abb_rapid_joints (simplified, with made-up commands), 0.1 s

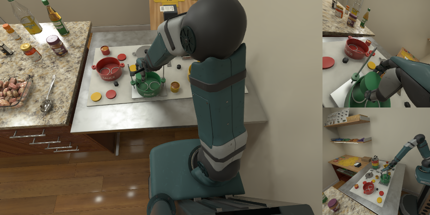R joints -24 24 121 -5 13, 537 237 138, 0 14 -99, 97 24 3, 53, tips 15 12 124, 24 80 125, 6 81 125. Torso joints 712. Base. Head -4 62. Camera 4 168 764, 46 -3 -88, -7 -100 0
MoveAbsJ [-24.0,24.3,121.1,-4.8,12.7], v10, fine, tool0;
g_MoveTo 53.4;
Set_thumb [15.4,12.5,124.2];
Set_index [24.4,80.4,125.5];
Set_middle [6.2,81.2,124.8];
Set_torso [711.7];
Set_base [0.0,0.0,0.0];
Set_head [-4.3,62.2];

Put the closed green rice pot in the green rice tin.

MoveAbsJ [-24.1,26.1,121.2,-6.6,12.8], v80, fine, tool0;
g_MoveTo 38.4;
Set_thumb [16.2,24.4,123.1];
Set_index [23.7,74.4,125.1];
Set_middle [6.3,75.6,123.8];
Set_base [0.2,0.0,0.0];
